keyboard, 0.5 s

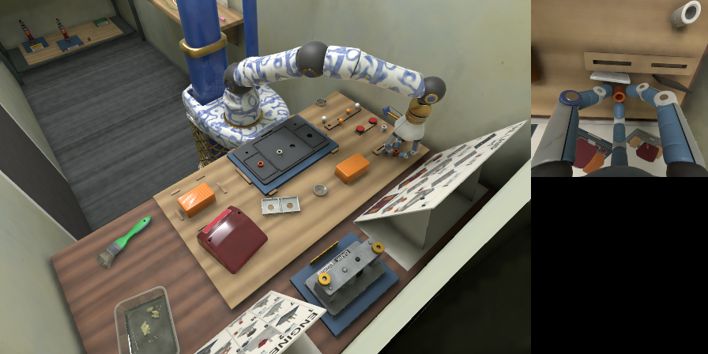R 423 775 715, -4 100 5, 98 3 20, 24, tips 0 -20 146, 17 10 147, -17 10 146. Base. Camera 1574, -2 79 62, 100 2 0

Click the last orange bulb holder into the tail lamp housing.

> x9 thumb 0 4 0 index -4 -2 0 middle 5 -3 0
